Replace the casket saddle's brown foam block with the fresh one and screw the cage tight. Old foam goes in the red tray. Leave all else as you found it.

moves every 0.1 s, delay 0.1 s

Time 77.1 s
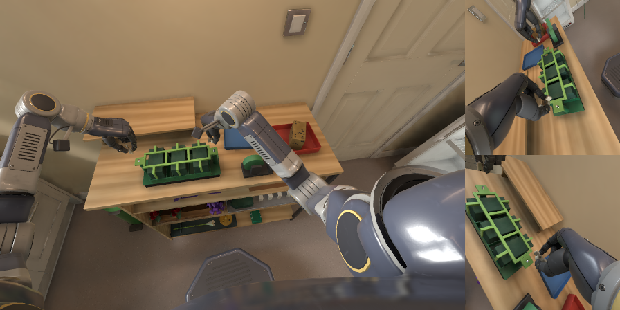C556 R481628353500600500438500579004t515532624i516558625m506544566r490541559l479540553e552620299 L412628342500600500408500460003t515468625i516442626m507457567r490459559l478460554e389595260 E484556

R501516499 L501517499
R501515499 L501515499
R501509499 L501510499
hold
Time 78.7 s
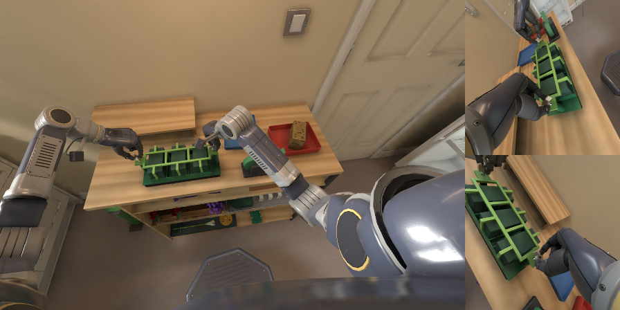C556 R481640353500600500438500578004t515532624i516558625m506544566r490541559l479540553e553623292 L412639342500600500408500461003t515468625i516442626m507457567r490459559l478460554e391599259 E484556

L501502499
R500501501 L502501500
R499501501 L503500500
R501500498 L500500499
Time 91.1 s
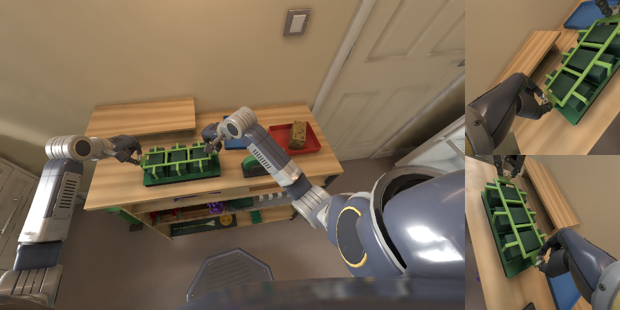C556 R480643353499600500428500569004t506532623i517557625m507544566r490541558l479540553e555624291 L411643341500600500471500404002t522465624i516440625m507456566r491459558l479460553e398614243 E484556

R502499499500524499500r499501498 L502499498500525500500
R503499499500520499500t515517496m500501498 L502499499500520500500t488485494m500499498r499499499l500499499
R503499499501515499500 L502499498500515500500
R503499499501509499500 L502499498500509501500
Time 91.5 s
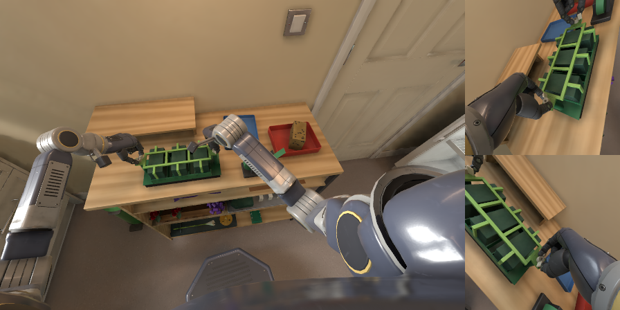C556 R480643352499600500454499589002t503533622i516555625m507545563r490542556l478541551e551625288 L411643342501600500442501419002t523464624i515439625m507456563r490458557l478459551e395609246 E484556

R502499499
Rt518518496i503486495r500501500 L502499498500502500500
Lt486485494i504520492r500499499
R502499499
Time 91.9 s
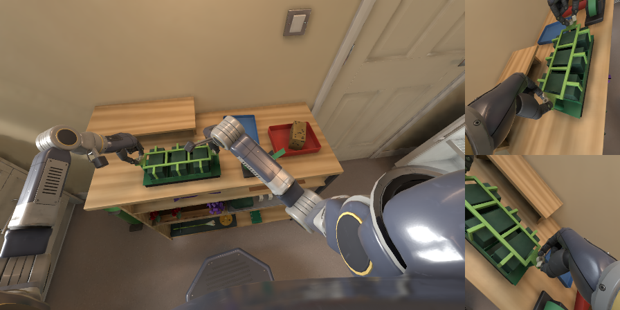C556 R480642353499600500458499591002t505533623i518554625m507545563r490542556l478541551e550625288 L411643342501600500439501421002t523464624i515439625m507455562r490458556l478458551e394608247 E484556

Ri501485493 L502499498
R500500498500499500500t511513497i500487495 L502499498500500500500t494489497i503515495e497497501
R500499498500493500500t503504499i499496498e505497505 L502498498500494500500t496496499i501505499
R500498498500486500500t500499500i500501500 L502497498500487500500t500501500i500499500
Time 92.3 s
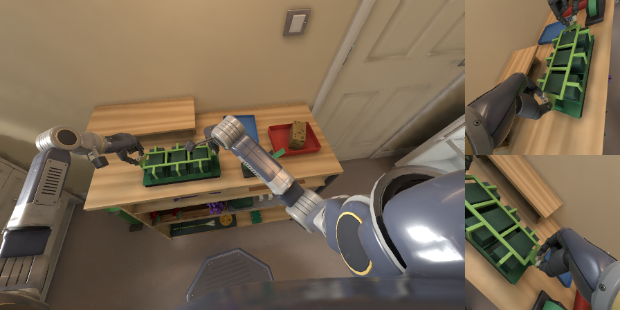C556 R480642353499600500454499589003t506533623i519555625m507545563r490543556l478541551e552625289 L411642341500600500442500419003t522465625i515439626m507455562r490457556l478458551e394608246 E484556

R500497498500483500500t500498500i500502500 L502497498500483500500t500502500i500498500
R500497499500483500500t500497500i500503500 L502497499500482500500t501503500i500497500
R501497500500484500500t501497500i500504500 L501497499500484500500t501504500i500496500
R501496500500486500500t505489500i499514500m500499505r500499502l500500503 L500496499500486500500t497512500i500488500m500501505r500502504l500502504
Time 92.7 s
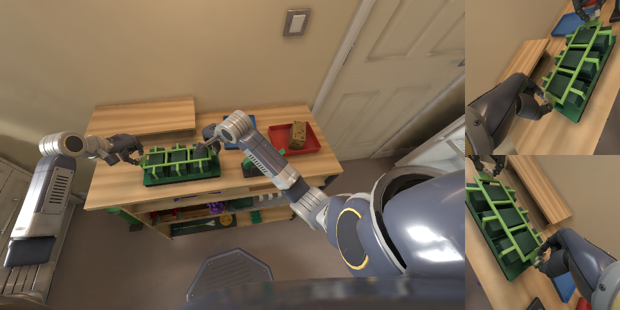C556 R480642353500600500435500576007t506529623i519558625m507545563r490543556l478541551e554624291 L411642342501600500462501408007t522468625i515436626m507455562r490457556l478458551e395611244 E484556

R501490499500492500500t507482500i498521500m500498507r500498506l500499503 L500491499500492500500t495520500i500482500m500501504r500501503l500501503
R501483499t506476501i497526500m500498507r500499504l501498506 L500484499t494525500i500477500m500502508r500502506l501502506
R501479498t504475501i498527500m500500506l501498504 L501480499500500501500t496527500i500475500m499500506l501501504
R502477498501500500500t503476499i499525499m500500505r500500502l500500503 L501479498t498525498i500479498m499500506l500500503
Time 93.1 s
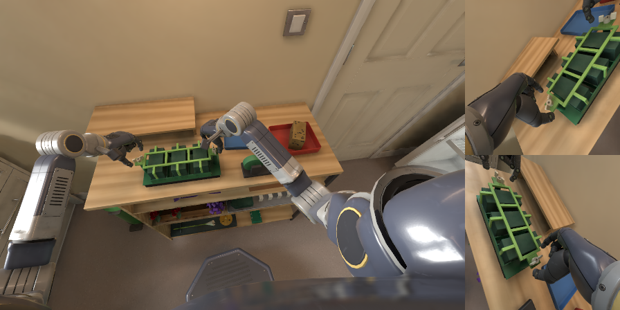C556 R480636353500600500428500569041t513508624i516584626m507543570r490541561l479540556e555622294 L411637341501600500471501404041t517491625i515413626m507457569r490460561l478460556e396611244 E484556

R504478495502498501500i500517498l500500502 L501479495502499500500t499517498i500486498r500500502l500500502
R506478493504496503500r500500502 L502478492504499500500i500494498m500500502r500500502e495497495
R510477489506495505500i499502499r500500502 L503477487507498501500r500500502
R512476485508493506500r500500502l500500501 L504475482509497501500r500500502l501500501
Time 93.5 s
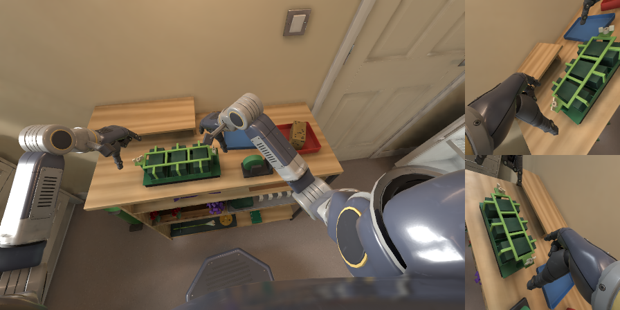C556 R482627351497600505425494566071t515488623i516605624m507543574r490541563l478539558e555621296 L412627339500600505472505404071t516512623i515395624m506457574r490460564l478461559e394609243 E484556

R514476484509492506500r500500502 L504474479511496501500r500500502
R514477485509493506500i500501500 L504475479511496501500
R513479486508493505500r500499501 L504477481510497501500
R511481487507493505500 L503480483509497501500
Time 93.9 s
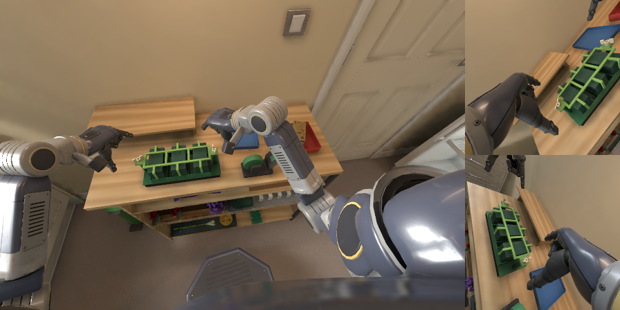C556 R487616345486597517420479555072t515488623i515606623m507543574r490541565l478539559e558624288 L413616331498598521478520405072t516512623i515394624m506457574r490460566l479461559e397615234 E484556

R509485490505495504500 L502484487507497501500
R507489493504497503500 L502489490505498501500
R504494496 L502494494
R501498498500499500500
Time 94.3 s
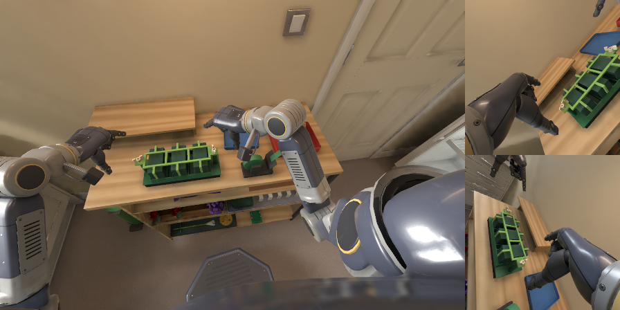C556 R490610341479595524417470548071t515488623i515606624m507543574r490540566l478539559e559626283 L413610327495595531481529406072t516512623i515394624m506457574r490460566l479461559e402619229 E484556

hold
R500500500500500500500 L500500500
hold
hold
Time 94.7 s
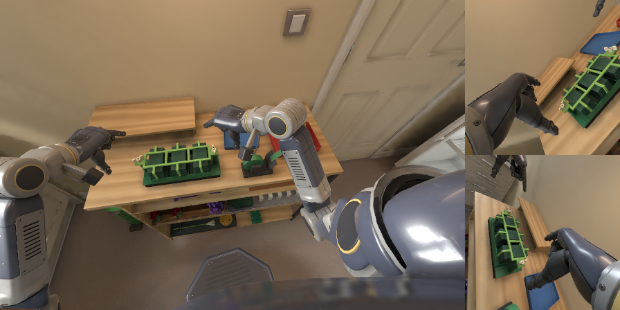C556 R490610341480595523417470548071t515488623i515606624m507543574r490540566l478539559e560626283 L413610327495595530481529406072t516512623i515394624m506457574r490460566l479461559e402619228 E484556

hold
hold
hold
hold
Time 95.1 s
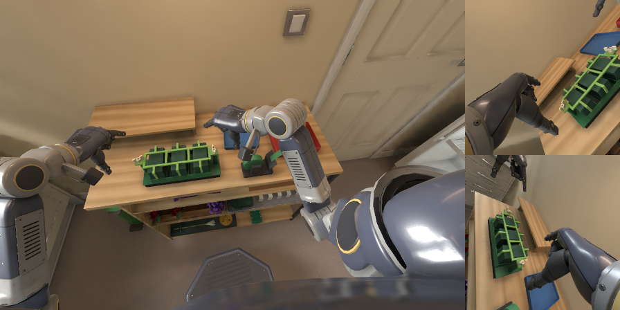C556 R490610341480595524417470548071t515488623i515606624m507543574r490540566l478539559e560626283 L413610327495595530481529406072t516512623i515394624m506457574r490460566l479461559e402618229 E484556

hold
hold
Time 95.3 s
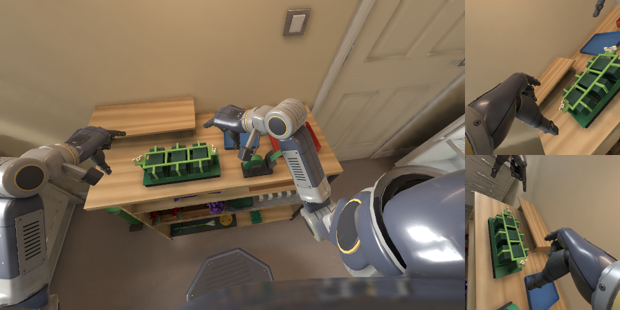C556 R490610341480595523417470548071t515488623i515606624m507543574r490540566l478539559e560626283 L413610327495595530481529406072t516512623i515394624m506457574r490460566l479461559e402618229 E484556

hold
hold
hold
hold
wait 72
done
